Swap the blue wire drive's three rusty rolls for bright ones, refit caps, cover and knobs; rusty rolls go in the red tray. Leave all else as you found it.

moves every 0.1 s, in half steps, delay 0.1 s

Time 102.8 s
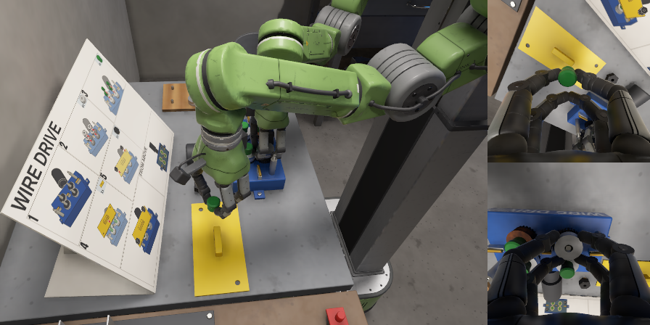C548 R518640394499600499520499402023t520481645i518520646m482515645r482486643e559599456 L495627347500600500433500574012t518512645i518484646m482495643r482505643e566578373

Rt499494500i500507500m500510501r500488503
Rt499492500i500509500m500513501r500485504
Rt499493501i500511501m500511502r500482505
R502508501t499498501i500513501m500504501r500480506
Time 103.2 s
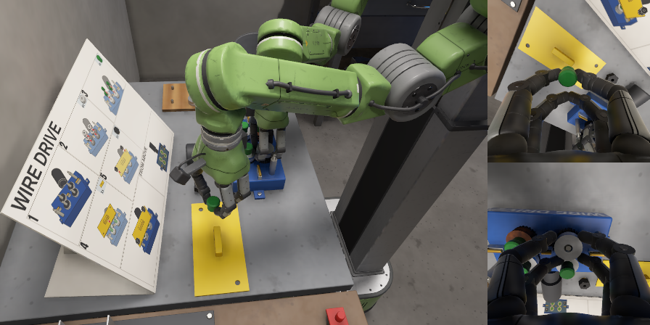C548 R518641394499600499521499402029t519475645i518520645m482523645r482484642e559599456 L495627347500600500433500574012t518513646i518484646m482495643r482505643e566578373

R502500501i500514502r500478506
R502484501i500515501r500477506
R498464499i500514501r500494501 L505500506
R498452499r500503499 L511500520
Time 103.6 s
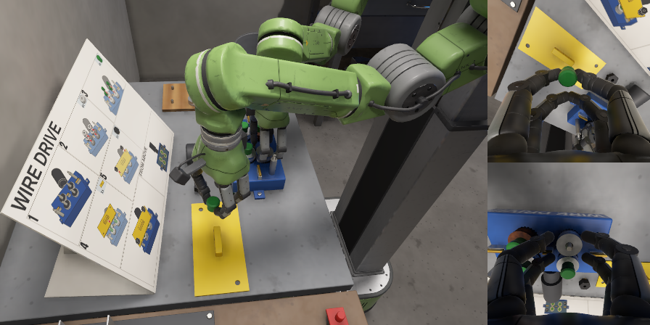C548 R518639394500600499521499402038t518473646i518527646m482527646r482467648e559599456 L495627347500600500433500574012t518513646i518484646m482495643r482505643e566578373

R490450518i500505500r500509498 L521498537
R474450548503504500500i500499500 L529496552
R460458574i500492500 L540498572
R450476592500506500500i500491500r500502500 L549498593
